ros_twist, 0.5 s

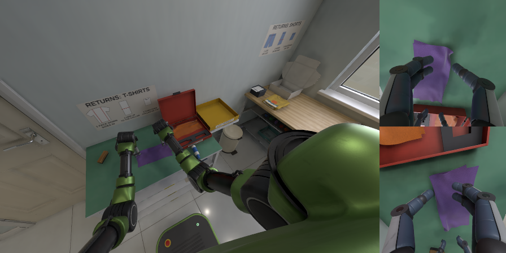R 667 -94 854, -2 0 -100, -100 5 2, 36, tips 0 -27 146, 12 26 147, -12 26 147. L 665 99 855, -2 0 -100, 100 8 -2, 36, tips 0 27 145, 12 -26 146, -12 -26 146. Base. Camera 105 -34 1615, 59 -29 -75, -43 -90 0

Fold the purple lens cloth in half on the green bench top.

right_twist: {linear: {x: -0.001, y: -0.001, z: -0.001}, angular: {x: 0.00, y: -0.03, z: 0.00}}
right_gripper: {position: 0.038}
right_thumb: {thumb_x: 0.000, thumb_y: -0.006, thumb_z: 0.000}
right_index: {index_x: 0.000, index_y: 0.005, index_z: 0.000}
right_middle: {middle_x: 0.000, middle_y: 0.005, middle_z: 0.000}
left_twist: {linear: {x: -0.003, y: 0.000, z: -0.001}, angular: {x: 0.00, y: -0.03, z: 0.02}}
left_gripper: {position: 0.038}
left_thumb: {thumb_x: 0.000, thumb_y: 0.005, thumb_z: 0.000}
left_index: {index_x: 0.000, index_y: -0.004, index_z: 0.000}
left_middle: {middle_x: 0.000, middle_y: -0.005, middle_z: 0.000}
cmd_vel: {linear: {x: 0.000, y: 0.000}, angular: {z: 0.000}}
